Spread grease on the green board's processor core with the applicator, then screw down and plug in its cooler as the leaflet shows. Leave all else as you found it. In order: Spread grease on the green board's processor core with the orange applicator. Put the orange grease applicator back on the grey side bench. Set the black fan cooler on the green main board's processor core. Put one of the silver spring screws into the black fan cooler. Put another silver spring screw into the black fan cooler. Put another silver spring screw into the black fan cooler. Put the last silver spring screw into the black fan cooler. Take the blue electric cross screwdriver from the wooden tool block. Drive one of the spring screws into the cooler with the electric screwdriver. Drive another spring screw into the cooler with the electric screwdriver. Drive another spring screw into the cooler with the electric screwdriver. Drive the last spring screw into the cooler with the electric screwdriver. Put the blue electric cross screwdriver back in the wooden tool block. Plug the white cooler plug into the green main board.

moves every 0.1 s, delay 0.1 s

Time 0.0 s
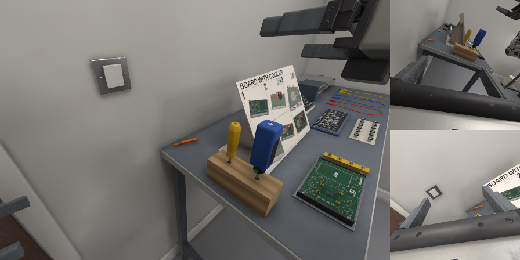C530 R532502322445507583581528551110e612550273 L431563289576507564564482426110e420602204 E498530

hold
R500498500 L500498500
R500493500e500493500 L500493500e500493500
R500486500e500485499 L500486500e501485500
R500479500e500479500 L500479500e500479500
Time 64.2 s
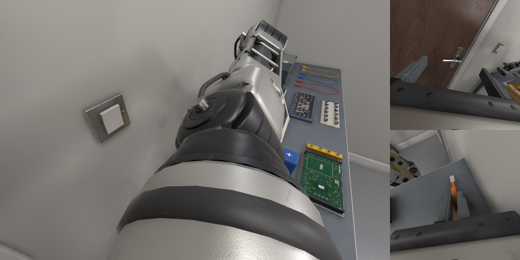C540 R490623361452571448426500568011e532524353 L421559179456507590588482544110e500598148 E422540

hold
hold
R500500500501500500517
hold
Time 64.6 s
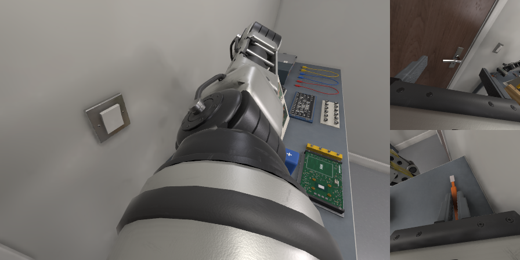C540 R490623361452571448426500568022e532524353 L421559179456507590588482544110e500598148 E422540

R500500500
hold
R501493501
R501482501
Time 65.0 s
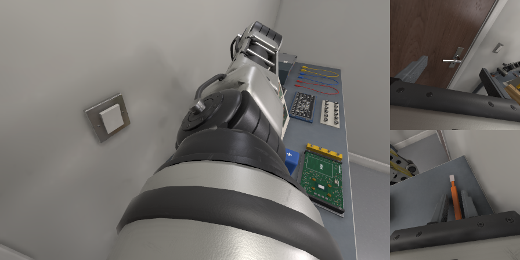C540 R490623361452571448426500568028e533524353 L421559179456507590588482544110e500598148 E422540

R503469499499499500500
R506458496499497500500
R510452491498495501500
R512451482496493501500
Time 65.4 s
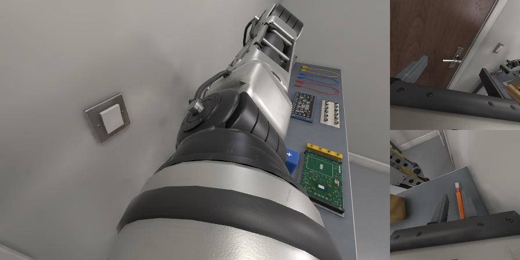C540 R493606360454570445424500565028e540513347 L421559179456507590588482544110e500598148 E422540

R511450479493494501500
R509448481489497501500
R508447489486500501500
R509447499486501501500
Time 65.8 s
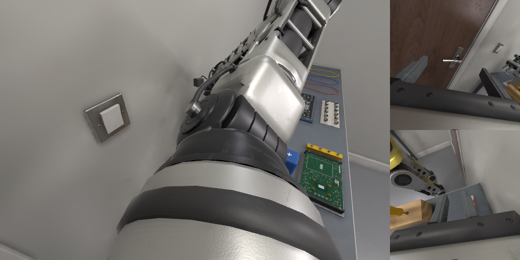C540 R497584352456561434421508560028e546503340 L421559179456507590588482544110e500598148 E422540

R508447506491500502500
R504447507498498504500
R496450503506497503500
R485454497513499501500
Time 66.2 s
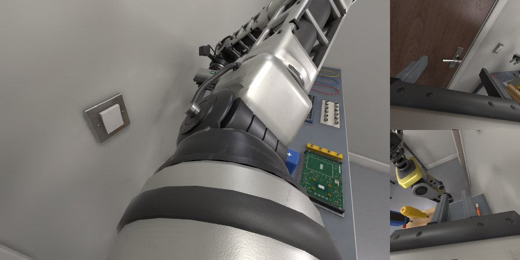C540 R499562354456558431419507558028e548496334 L421559179456507590588482544110e500598148 E422540

R479462492515501498500
R482471490514503497500
R487478490513504497500
R489480489512504497500e521502477
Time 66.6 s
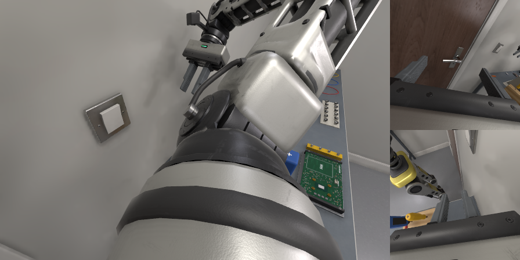C540 R491549350457573447421498561028e551484322 L421559179456507590588482544110e500598148 E422540

R491479487512504497500e541535484
R495479488514505497500e544551490
R498479488515507497500e532546493
R498478485516508496500e522538494
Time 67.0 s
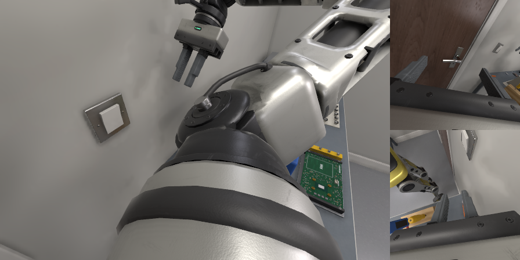C540 R489540345457584466425488565028e566501316 L421559179456507590588482544110e500598148 E422540

R502476482519509496500e517536495
R506477482520510496500e513531496
R507482486516509497500e507517496
R504489491510506498500e503508498
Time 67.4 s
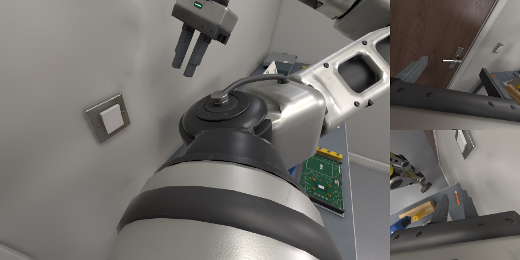C540 R490531338459591496433473570028e572513314 L421559179456507590588482544110e500598148 E422540

hold
R500499499
hold
hold
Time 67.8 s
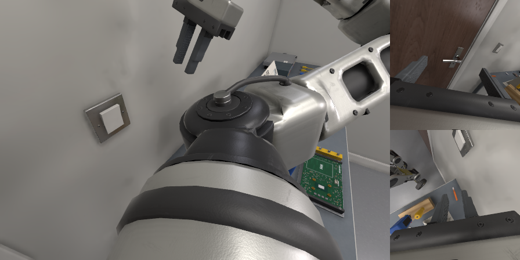C540 R491530337460592500435471570028e572513314 L421559179456507590588482544110e500598148 E422540

B499500497
B497500488
B495500473
B492500457
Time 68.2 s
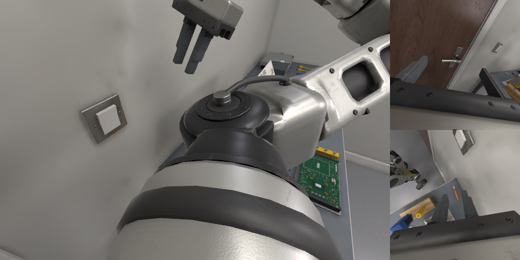C540 R491530337460592500435472570028e572513314 L421559179456507590588482544110e500598148 E422540

R501500500 L500500501 B489501444
R502500500 B486501434
B485501429
B486501428
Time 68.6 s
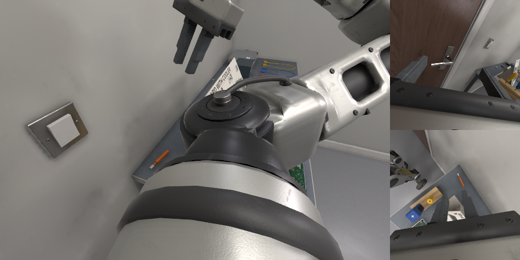C540 R491530337460592500435472570028e572513314 L421559179456507590588482544110e500598148 E422540

B487501431
R499500500 B488501438
B490500449
B492500463
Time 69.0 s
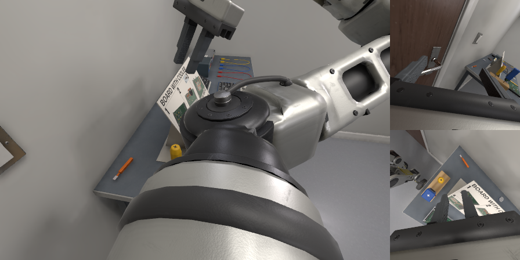C540 R491530337460592500435471570028e572514314 L421559179456507590588482544110e500598148 E422540

B496500479
R498500500 B498500494
L500500499 B497500505
L500500499 B493500511
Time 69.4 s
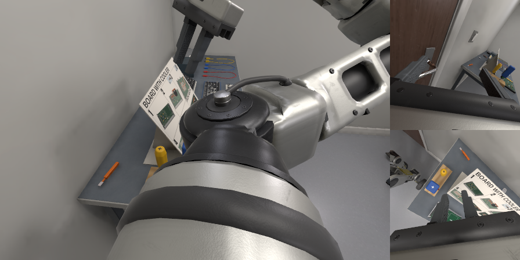C540 R491530337460592500435472570028e572513314 L421559179456507590588482544110e500598148 E422540

B488500514
R501500499501500500500 B484500518
B480500524
B476499529
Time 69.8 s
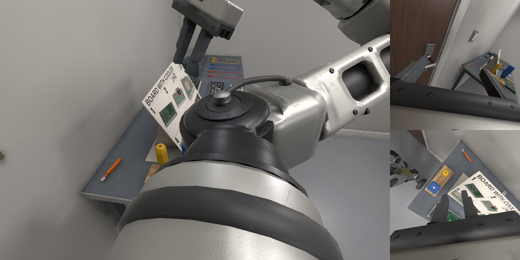C540 R491530337460592501435471570028e572513314 L421559179456507590588482544110e500598148 E422540

R500499500 B472499534
B469499538
R500500500 B465499543
L500500499 B461498547
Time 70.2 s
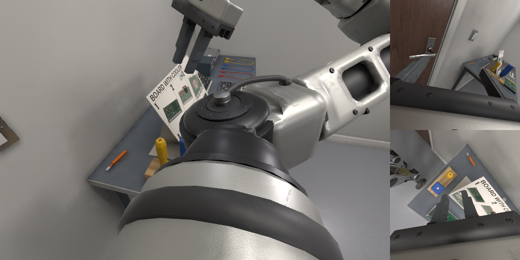C540 R491529337460592501435471570028e572513314 L421559179456507590588482544110e500598148 E422540

B458498551
B455498555
B451497560
L501500500 B448497564
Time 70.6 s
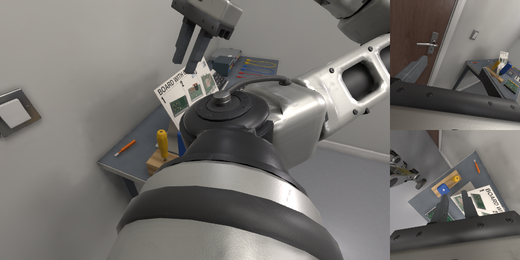C540 R491530337460592501435471570028e572513314 L421559179456507590588482544110e500598148 E422540

R501500500 B445497567
R500500500 B443496569
B440496572
B438496576
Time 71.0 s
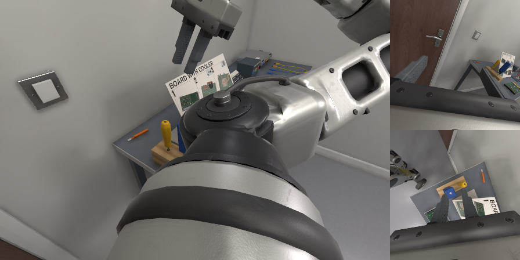C540 R491530337460592501435471570028e572513314 L421559179456507590588482544110e500598148 E422540

B436495579
R500500500 B434495580
B433495582
B431495584
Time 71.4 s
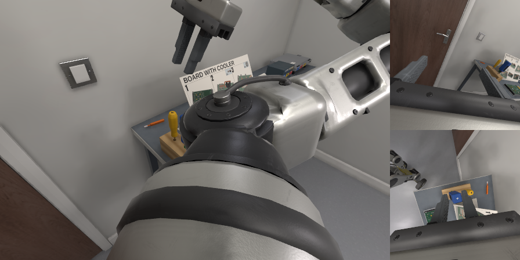C540 R490530337460592501435471570028e572513314 L421559179456507590588482544110e500598148 E422540

L500500500 B430494586
B429494587
B428494588
B428494588
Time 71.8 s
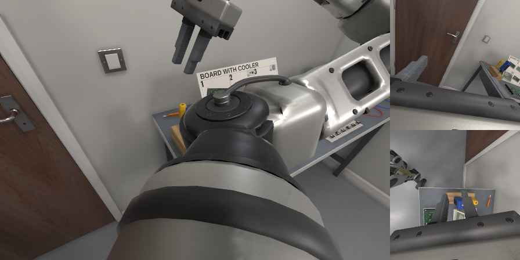C540 R490530337460592501435471570028e572513314 L421559178456507590588482544110e500598148 E422540

B428494589
B428494589
B427494589
B428494588
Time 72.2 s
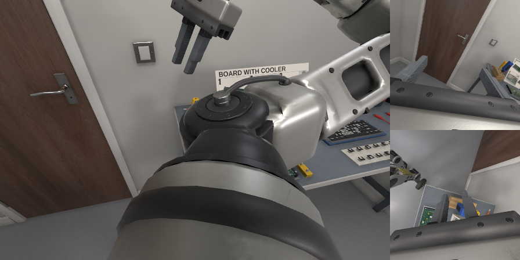C540 R490530337460592501435471570028e572513314 L421559178456507590588482544110e500598148 E422540

B429495587
B430495586
B431495584
B432494583
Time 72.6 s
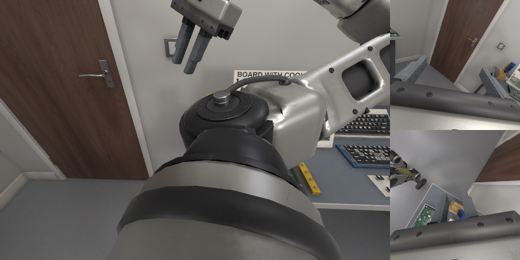C540 R490530337460592501435471570028e572513314 L421559178456507590588482544110e500598148 E422540

B434495581
B435495579
B438496576
B440496573
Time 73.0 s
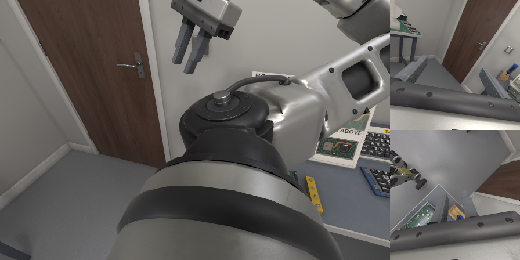C540 R490530337460592501435471570028e572513314 L421559178456507590588482544110e500598148 E422540

B442496570
B445497568
B448497564
B451497560
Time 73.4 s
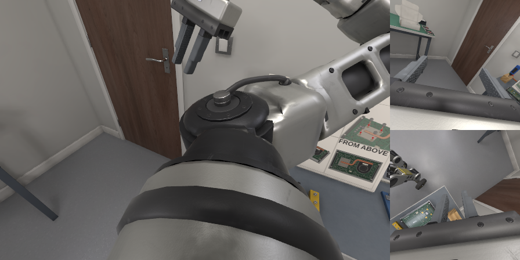C540 R490530337460592501435471570028e572513314 L421559178456507590588482544110e500598148 E422540

L499500501 B454497556
B457498553
B460499549
R500500500 B464499544
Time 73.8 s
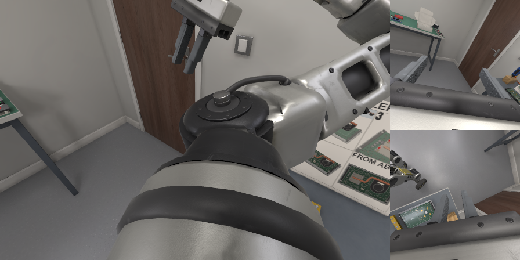C540 R490530337460592501435471570028e572513314 L421559179456507590588482544110e500598148 E422540

B468499539
B472499535
L499500501 B475499530
R500500500 B479500525
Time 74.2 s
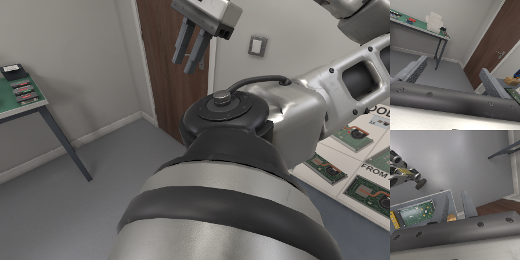C540 R491530337460592501435471570028e572513314 L421559179456507590588482544110e500598148 E422540

B483500520
B488500515
L499500501 B492500510
R500500501 B496500506
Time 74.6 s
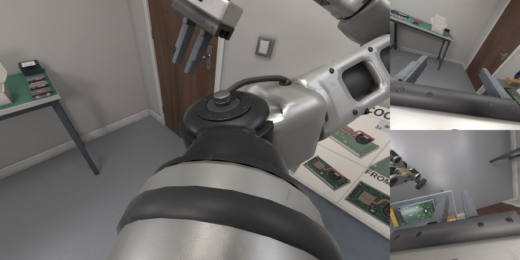C540 R491530337460592501435471570028e572513314 L421559179456507590588482544110e500598148 E422540

B498500500
R500500500 B497500492
B494500482
B491500474
